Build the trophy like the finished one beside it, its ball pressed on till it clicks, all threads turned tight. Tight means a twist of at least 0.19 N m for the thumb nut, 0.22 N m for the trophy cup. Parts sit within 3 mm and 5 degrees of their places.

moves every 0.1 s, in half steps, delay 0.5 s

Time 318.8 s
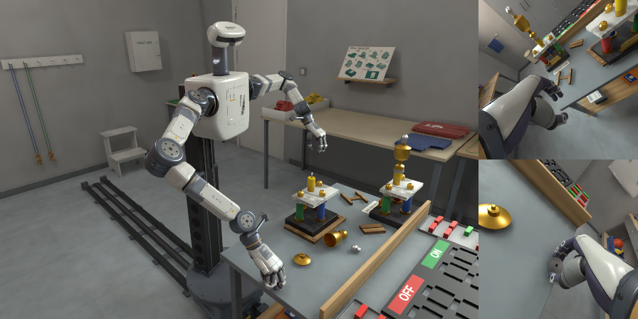C522 R521689443500600500575500434031t515522624i524568626m506569625r490540562l479540555e440587470 L594642618500600500433500574035t515478624i524428625m506428626r490460566l479461560e565569714

R515388526500498500500i499493498
R524384542500496500500t501514497i499492498m500494498r499501499
R535394561501494502500t501515497l500501499
R544406576501492502500r499502499e509476495
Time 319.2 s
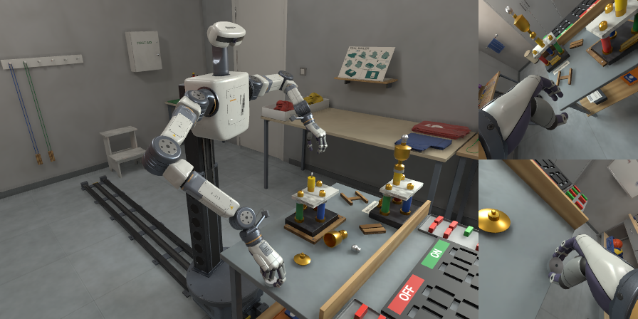C522 R521683443500600500575500434031t515522624i524568625m506569625r490540559l479540553e438585470 L594642618500600500433500574035t515478624i524428625m506428626r490460566l479461560e565569714

R553424592500492500500
R559442602500490500500
R559456607501490502500
R563460609500490500500
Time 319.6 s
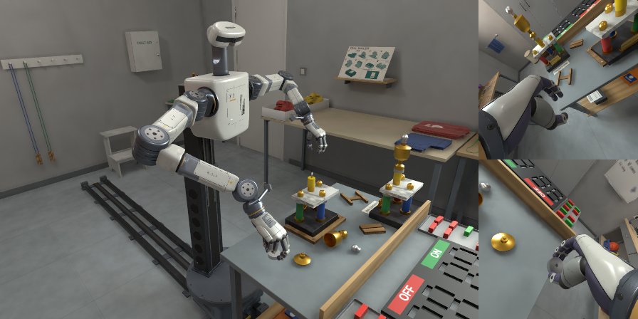C522 R525660450500600500576499436031t515523624i524568625m506569625r490541557l479541551e431577470 L594642618500600500433500574035t515478624i524428625m506428626r490460566l479461560e565569714

R563464609500490500500e585508491
R563466609500490500500e596502494
R563466609500490500500e604504500
R562464612503490501500e611502508
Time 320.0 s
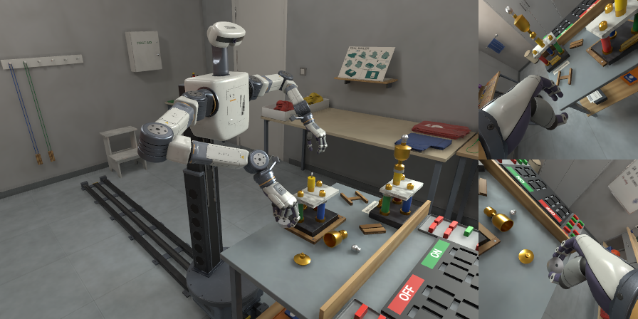C522 R536645470500600499581500441031t515523624i524568625m506569625r490543556l478542551e436574468 L594642618500600500433500574035t515478624i524428625m506428626r490460566l479461560e565569714

R561464610503490501500e613502516
R563464609500490500500e618498525
R562466608500490500500e615496531
R559472602500490500500e607496538
